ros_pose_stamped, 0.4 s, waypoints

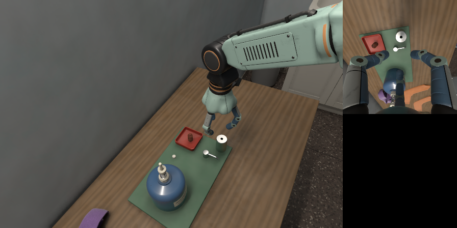R 430 -279 177, 1 1 -100, -54 84 0, 53, tips 0 -34 147, 30 17 147, -30 17 147. Camera 397 159 706, 26 -63 -73, -96 -26 -12
pose: {position: {x: 0.4299, y: -0.2789, z: 0.1765}, orientation: {x: -0.280, y: 0.960, z: 0.002, w: 0.005}}
gripper: {position: 0.0525}
thumb: {thumb_x: 0.0000, thumb_y: -0.0345, thumb_z: 0.1467}
index: {index_x: 0.0296, index_y: 0.0170, index_z: 0.1468}
middle: {middle_x: -0.0296, middle_y: 0.0170, middle_z: 0.1465}

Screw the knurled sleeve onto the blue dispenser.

pose: {position: {x: 0.4133, y: -0.3021, z: 0.0904}, orientation: {x: -0.280, y: 0.960, z: -0.001, w: 0.003}}
gripper: {position: 0.0528}
thumb: {thumb_x: 0.0000, thumb_y: -0.0340, thumb_z: 0.1467}
index: {index_x: 0.0299, index_y: 0.0170, index_z: 0.1468}
middle: {middle_x: -0.0295, middle_y: 0.0172, middle_z: 0.1465}
